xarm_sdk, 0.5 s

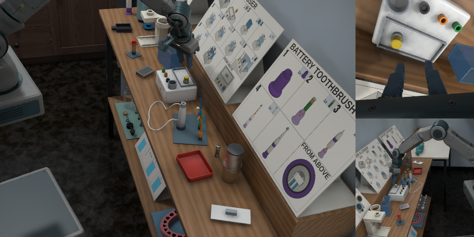R 686 -184 930, 29 12 -95, -28 96 4, 30. Base. Camera -162 -1330 1811, 46 63 -63, 84 -54 8
arm.set_servo_cartesian([686.2, -184.3, 930.1, 177.8, 18.4, -164.5])
arm.set_gripper_position(229)
base.move(0.0, 0.0, 0.0)

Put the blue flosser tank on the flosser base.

arm.set_servo_cartesian([695.7, -127.6, 944.0, 174.3, 11.8, -202.5])
arm.set_gripper_position(219)
